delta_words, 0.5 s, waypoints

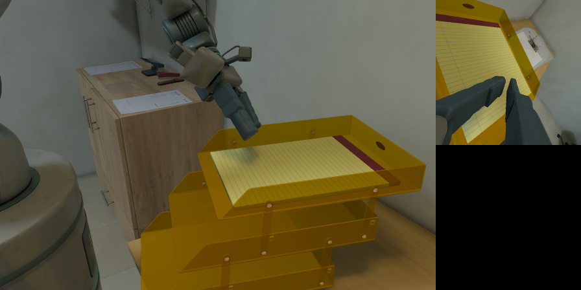R 46 273 646, 47 67 -57, -49 -34 -80, 8. Camera 546, -2 42 91, 100 4 0

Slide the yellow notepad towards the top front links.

R left 10 down 22 away 12 tipnear 20 ccw 34 tipleft 10 close 8
